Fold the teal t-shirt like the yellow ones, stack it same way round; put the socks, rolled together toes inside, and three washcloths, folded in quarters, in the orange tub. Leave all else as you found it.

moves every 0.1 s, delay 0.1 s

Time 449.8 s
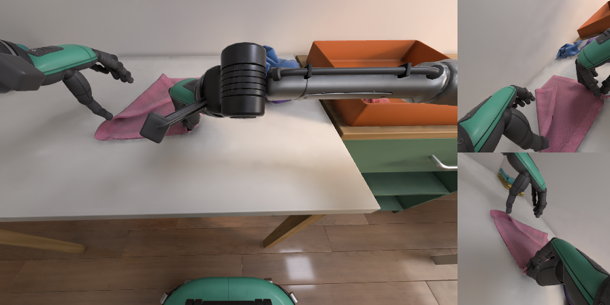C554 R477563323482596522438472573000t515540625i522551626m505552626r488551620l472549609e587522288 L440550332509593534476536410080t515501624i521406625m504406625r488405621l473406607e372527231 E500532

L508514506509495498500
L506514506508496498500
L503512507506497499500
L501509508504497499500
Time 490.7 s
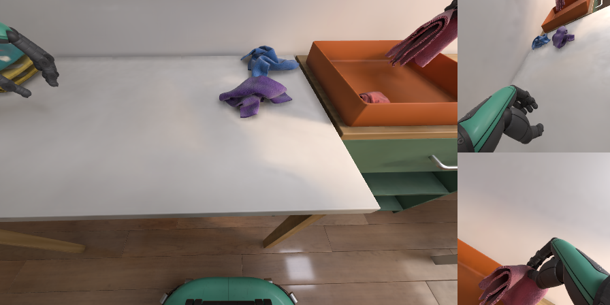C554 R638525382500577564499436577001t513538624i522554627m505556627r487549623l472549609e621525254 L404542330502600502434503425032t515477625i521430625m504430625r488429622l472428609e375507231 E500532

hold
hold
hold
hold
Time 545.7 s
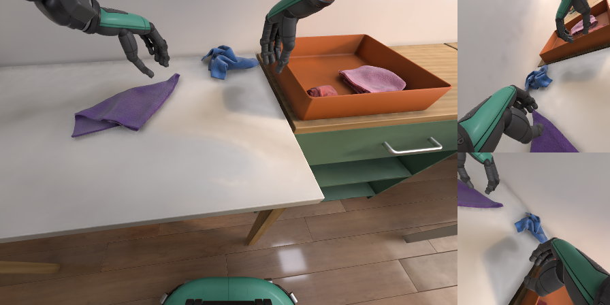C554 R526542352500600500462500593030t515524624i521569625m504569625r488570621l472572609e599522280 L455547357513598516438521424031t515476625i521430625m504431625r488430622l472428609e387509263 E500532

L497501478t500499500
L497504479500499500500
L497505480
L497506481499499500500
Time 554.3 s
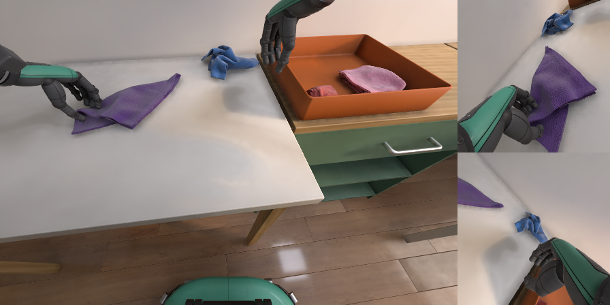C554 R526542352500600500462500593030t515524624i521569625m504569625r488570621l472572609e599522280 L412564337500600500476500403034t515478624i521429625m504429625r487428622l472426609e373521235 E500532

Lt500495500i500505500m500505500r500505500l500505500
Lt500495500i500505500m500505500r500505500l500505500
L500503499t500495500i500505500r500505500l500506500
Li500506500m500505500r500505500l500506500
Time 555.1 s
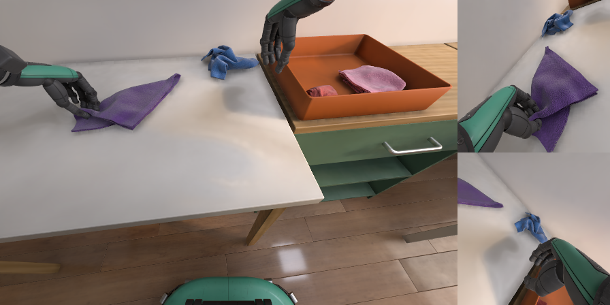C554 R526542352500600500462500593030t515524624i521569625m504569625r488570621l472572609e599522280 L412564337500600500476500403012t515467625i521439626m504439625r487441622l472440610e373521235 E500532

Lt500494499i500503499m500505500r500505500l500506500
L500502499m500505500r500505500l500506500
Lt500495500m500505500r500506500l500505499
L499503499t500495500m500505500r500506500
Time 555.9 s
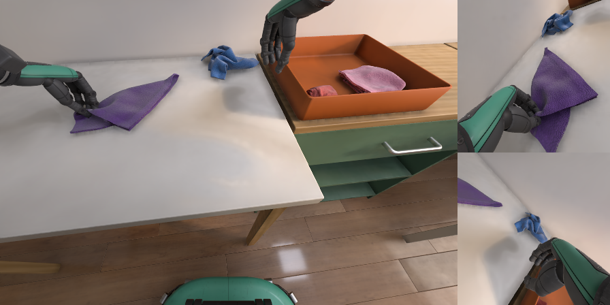C554 R526542352500600500462500593030t515524624i521569625m504569625r488570621l472572609e599522280 L412564337500600500476500403002t514462626i521442625m504447627r487452622l472451609e373521236 E500532

Lt504469485i499515494m501510495
Lt505463480i499519492m501513494l500500501
hold
hold
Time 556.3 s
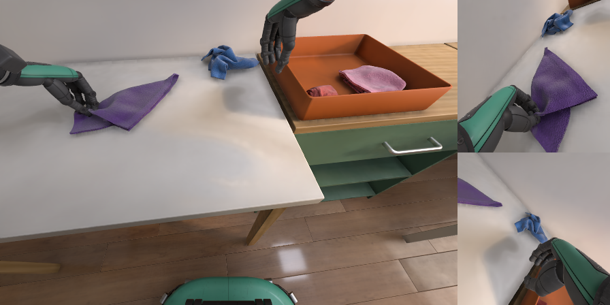C554 R526542352500600500462500593030t515524624i521569625m504569625r488570621l472572609e599522280 L412564337500600500476500403000t515458625i521443625m505446626r487451622l472449609e373521236 E500532

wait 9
L500503499
hold
hold
hold
L499496499500500500500
L498491499501501500500
L496487499501501499500
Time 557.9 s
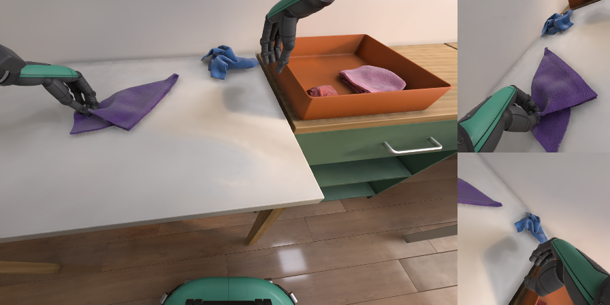C554 R526542352500600500462500593030t515524624i521569625m504569625r488570621l472572609e599522280 L412563337500600500476500403000t515458625i522443625m505446626r487451622l472449610e373521235 E500532

L495484499502500499500
L492483499502500499500
L489484498502500499500
L484485498
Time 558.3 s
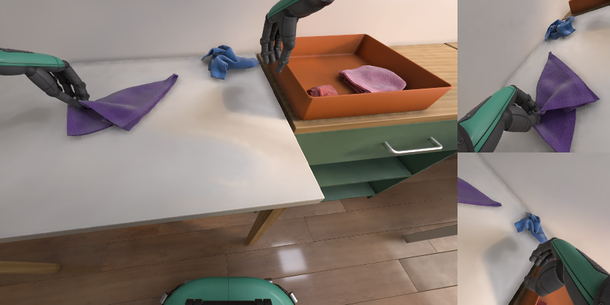C554 R526542352500600500462500593030t515524624i521569625m504569625r488570621l472572609e599522280 L410557337501600503476503403000t515458625i522443625m505446626r487451622l472449610e373522234 E500532

L480487499502500500500
L479491499
L478494498501500500500
L478497498501500500500
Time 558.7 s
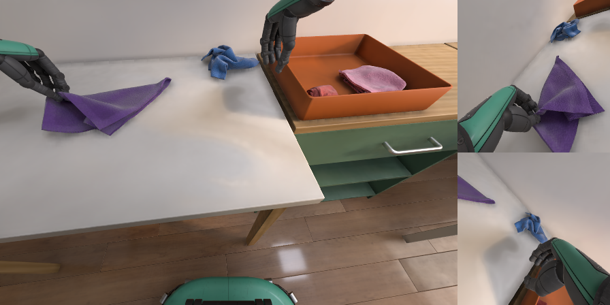C554 R526542352500600500462500593030t515524624i521569625m504569625r488570621l472572609e599522280 L402552336501600505475506403000t515458625i522443625m505446626r487451622l472449610e372523231 E500532

L479499499
L481501499
L482501499
L484502499
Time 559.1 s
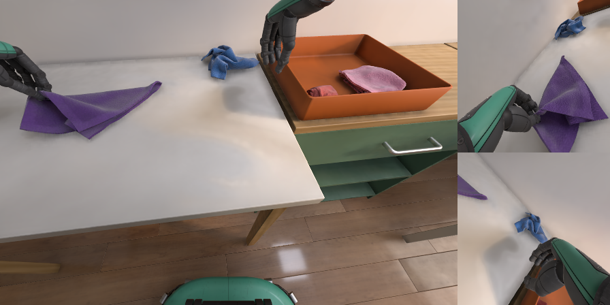C554 R526542352500600500462500593030t515524624i521569625m504569625r488570621l472572609e599522280 L393551336502600506475506403000t515458625i522443625m505446626r487451622l472449610e372525229 E500532

L487502499
L493501499
L498500499
hold
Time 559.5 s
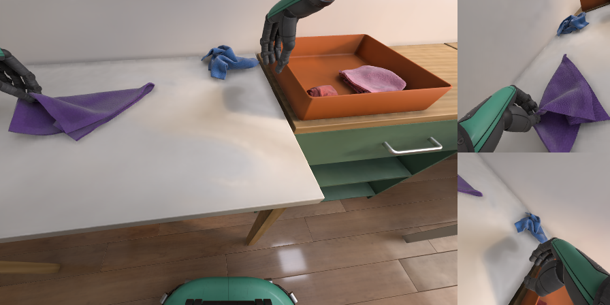C554 R526542352500600500462500593030t515524624i521569625m504569625r488570621l472572609e599522280 L388552335502600506475506403000t515458625i522443625m505446626r487451622l472449610e372525228 E500532

hold
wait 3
L500499500
L501494501501500500500
L501489501
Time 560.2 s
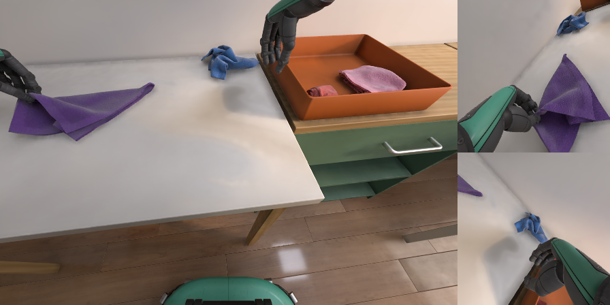C554 R526542352500600500462500593030t515524624i521569625m504569625r488570621l472572609e599522280 L387552335502600506475506403000t515458625i522443625m505446626r487451622l472449610e372526228 E500532

L501484502502500499500
L501482502502499499500
L501481503502499500500
L500480503503500500500
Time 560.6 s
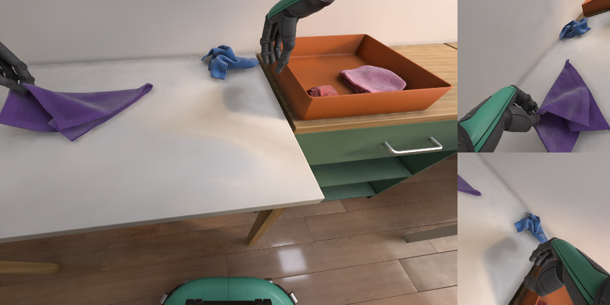C554 R526542352500600500462500593030t515524624i521569625m504569625r488570621l472572609e599522280 L388546336503600509476509403000t515458625i522443625m505446626r487451622l472449610e372524229 E500532

L500480504
L500482504502500499500
L499484504502500499500
L499487503
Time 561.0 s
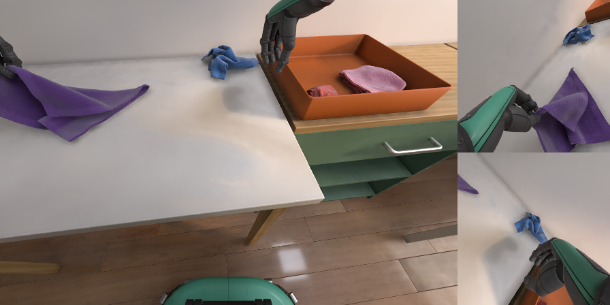C554 R526542352500600500462500593030t515524624i521569625m504569625r488570621l472572609e599522280 L388538338503599512476512404000t515458625i522443625m505446626r487451622l472449610e372522231 E500532

L500492501501500500500
hold
hold
hold
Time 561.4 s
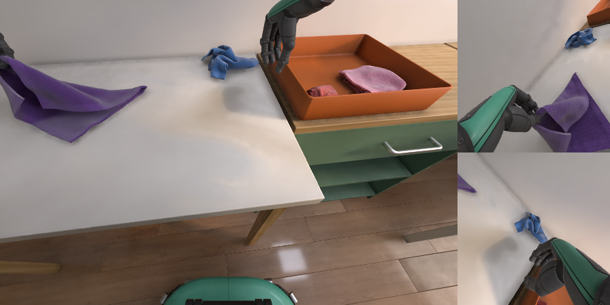C554 R526542352500600500462500593030t515524624i521569625m504569625r488570621l472572609e599522280 L388535339503599514476514404000t515458625i522443625m505446626r487451622l472449610e373521231 E500532

hold
hold
hold
hold
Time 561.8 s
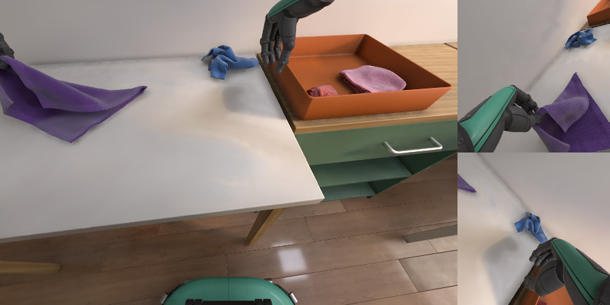C554 R526542352500600500462500593030t515524624i521569625m504569625r488570621l472572609e599522280 L388535339503599514476514404000t515458625i522443625m505446626r487451622l472449610e373521231 E500532

hold
hold
L501499500
L502499501 B500501500
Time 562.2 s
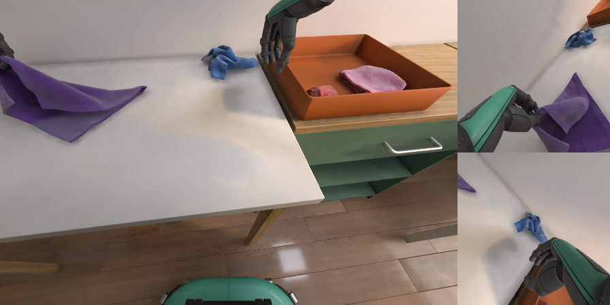C554 R526542352500600500462500593030t515524624i521569625m504569625r488570621l472572609e599522280 L388535339503599514476514404000t515458625i522443625m505446626r487451622l472449610e373521231 E500532

L504500501 B500503501
L505500501 B500504501
L506500501 B499505502
L508499501500501500500 B499506502
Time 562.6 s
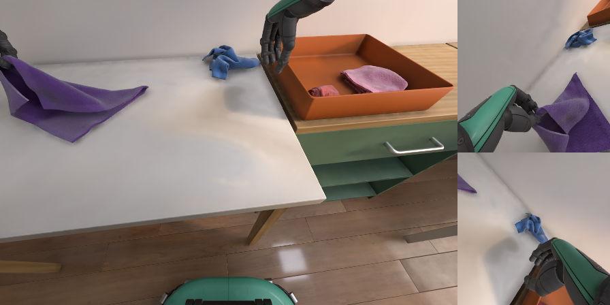C554 R526542352500600500462500593030t515524624i521569625m504569625r488570621l472572609e599522280 L389535339503599514476514404000t515458625i522443625m505446626r487451622l472449610e373520232 E500532

L509499501 B499508502
L511500502 B500509502
L512500503 B500509502
L513500503 B499510503
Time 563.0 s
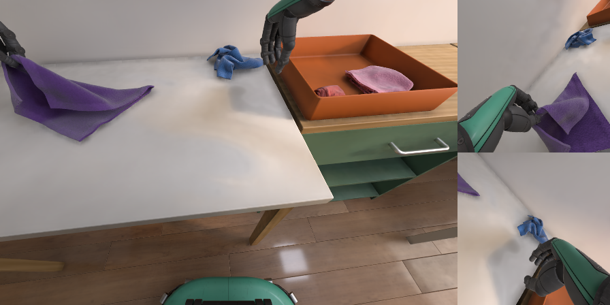C554 R526542352500600500462500593030t515524624i521569625m504569625r488570621l472572609e598522280 L392535340503599514475514404000t515458625i522443625m505446626r487451622l472449610e372519233 E500532

L515499503500501500500 B499511503
L516499502 B499512503
L516500503500501500500 B499513504
L518500504500501500500 B499514504
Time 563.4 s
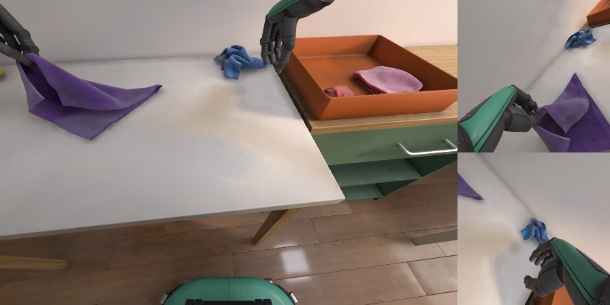C554 R526542352500600500462500593030t515524624i521569625m504569625r488570621l472572609e599522280 L400535342503599514474514404000t515458625i522443625m505446626r487451622l472449610e373518235 E500532

L519499504 B499514504
L520499504500501499500e502496509 B498515504
L520500504e502498508 B498516504
L520500503500501500500 B499516504
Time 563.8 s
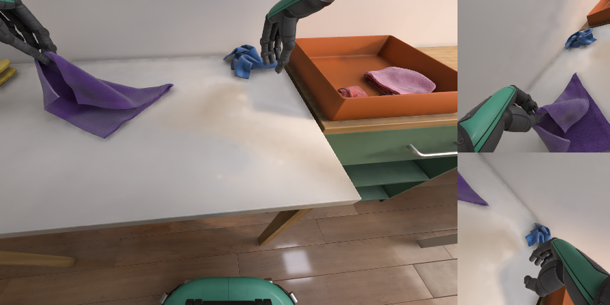C554 R526542352500600500462500593030t515524624i521569625m504569625r488570621l472572609e598522280 L407535343503599513473514405000t515458625i522443625m505446626r487451622l472449610e373515237 E500532

L521499504 B499516505
L522499504500501500500 B499516505
L523499503 B498517505
L523499503500501500500 B498517505
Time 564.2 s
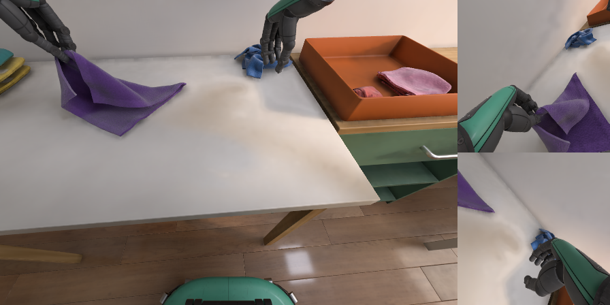C554 R526542352500600500462500593030t515524624i521569625m504569625r488570621l472572609e599522280 L417535345504599513472514405000t515458625i522443625m505446626r487451622l472449610e376513241 E500532

L522500504 B498517505
L522500504500501500500 B499517505
L523500504500502500500 B499517504
L522499503 B499517504
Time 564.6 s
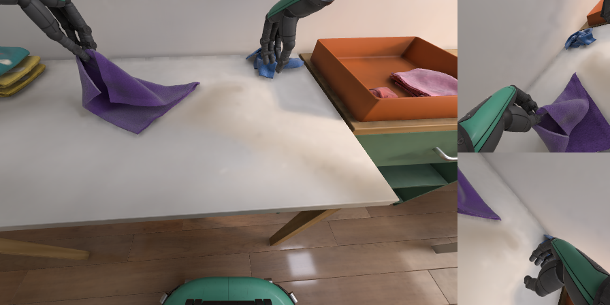C554 R526542352500600500462500593030t515524624i521569625m504569625r488570621l472572609e599522280 L427535347504599513471513405000t515458625i522443625m505446626r487451622l472449610e378509245 E500532

L522499503 B499517505
L521499503501501499500 B499517505
L521500503e505496509 B498516504
L520500502500501500500e506497511 B498515504
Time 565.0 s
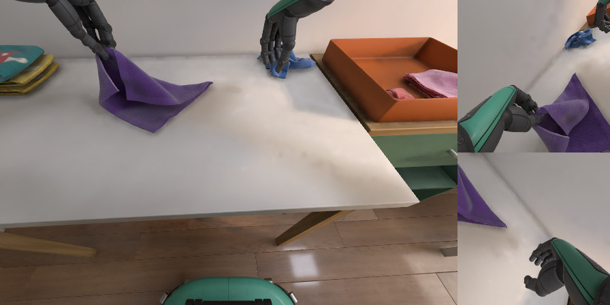C554 R526542352500600500462500593030t515524624i521569625m504569625r488570621l472572609e599522280 L436535349504599513469514406000t515458625i522443625m505446626r487451622l472449610e380506249 E500532

L520499502 B499515504
L519499503500501500500 B499514504
L517500503 B499514504
L517500502500501500500 B499513504
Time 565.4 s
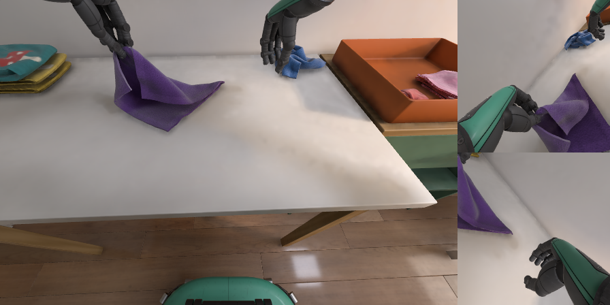C554 R526542352500600500462500593030t515524624i521569625m504569625r488570621l472572609e599522280 L445535350504599513468514406000t515458625i522443625m505446626r487451622l472449610e383503254 E500532

L516499501 B499512503
L514500501 B499511503
L514499501 B499510503
L512499501500501500500 B499509503
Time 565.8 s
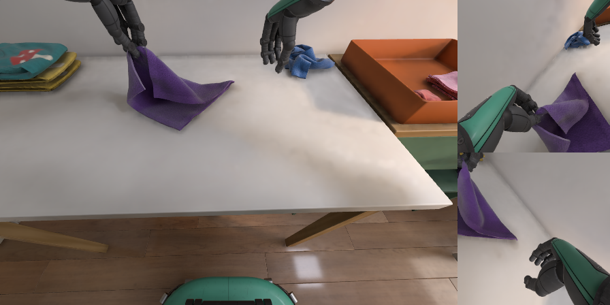C554 R526542352500600500462500593030t515524624i521569625m504569625r488570621l472572609e599522280 L451535351504599513467514407000t515458625i522443625m505446626r487451622l472449610e386501257 E500532

L511499501 B499508502
L510499501 B500507502
L508499501 B500506502
L506500501 B500505501
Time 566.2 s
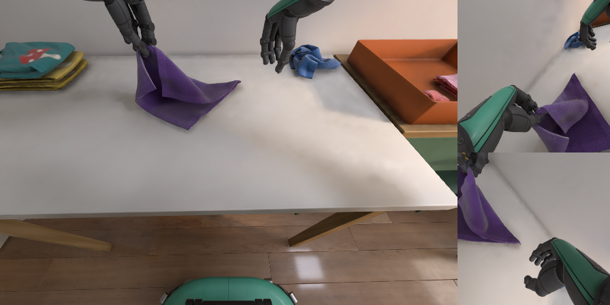C554 R526542352500600500462500593030t515524624i521569625m504569625r488570621l472572609e599522280 L456535351505599513466514407000t515458625i522443625m505446626r487451622l472449610e389499259 E500532

L505500500 B499504501
L504499499 B500503501
L502499499500501500500
hold
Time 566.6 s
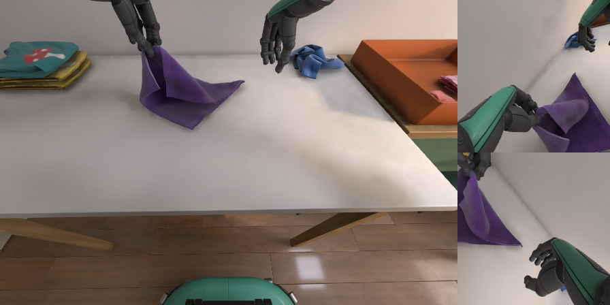C554 R526542352500600500462500593030t515524624i521569625m504569625r488570621l472572609e599522280 L458535351505599513466514407000t515458625i522443625m505446626r487451622l472449610e390498260 E500532

hold
hold
hold
L500499500
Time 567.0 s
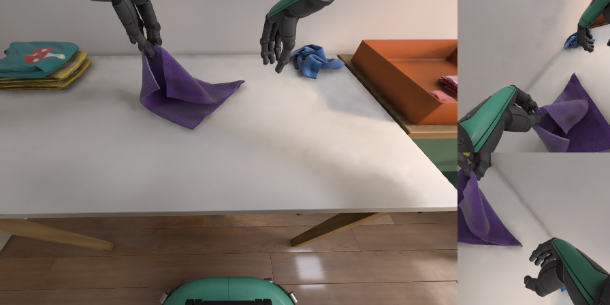C554 R526542352500600500462500593030t515524624i521569625m504569625r488570621l472572609e599522280 L459535351505599513465514407000t515458625i522443625m505446626r487451622l472449610e390498260 E500532

hold
hold
hold
hold
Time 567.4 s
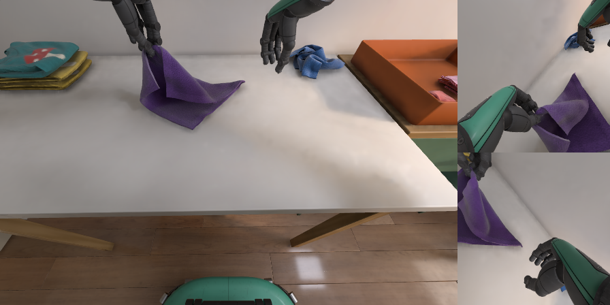C554 R526542352500600500462500593030t515524624i521569625m504569625r488570621l472572609e599522280 L459535352505599513465514407000t515458625i522443625m505446626r487451622l472449610e390498260 E500532

hold
R499500499
R492500496
R483500492500501500500
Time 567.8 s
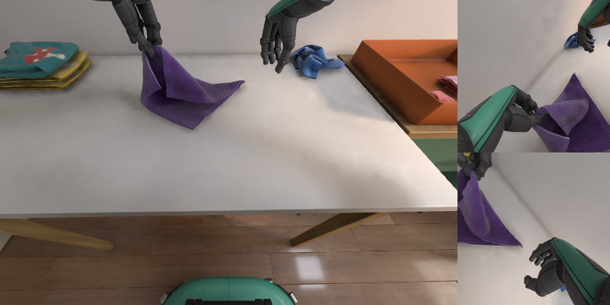C554 R526542352500600500462500593030t515524624i521569625m504569625r488570621l472572609e599522280 L459535352505599513465514407000t515458625i522443625m505446626r487451622l472449610e390498261 E500532

R476500490
R473501488
R470502486500501500500
R468503485500502500500
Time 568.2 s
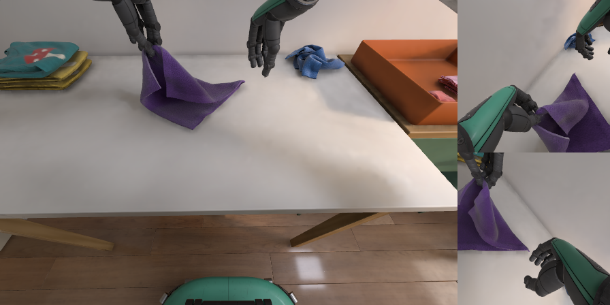C554 R517543348500600500463500593030t515524624i521569625m504569625r488570621l472572609e595522283 L459535352505599513466514407000t515458625i522443625m505446626r487451622l472449610e390498261 E500532

R467504485e483496509
R466505484501501500500
R467506484501502500500
R468507484500502500500
